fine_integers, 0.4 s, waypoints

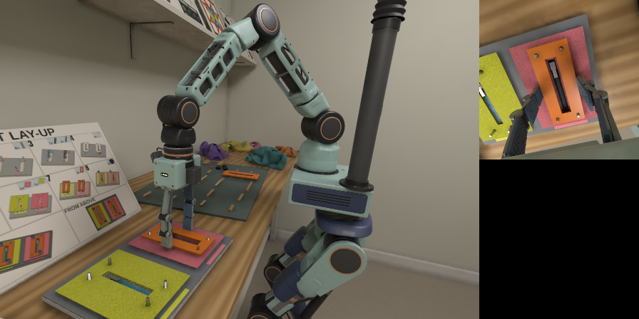R 328 396 47, 0 1 -100, -7 -100 -1, 69. Base. Camera 47 845 359, 29 -93 -24, -95 -31 6
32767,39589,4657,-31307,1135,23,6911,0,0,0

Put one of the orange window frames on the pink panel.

32675,39595,4478,-31308,1133,23,8411,5,3,0
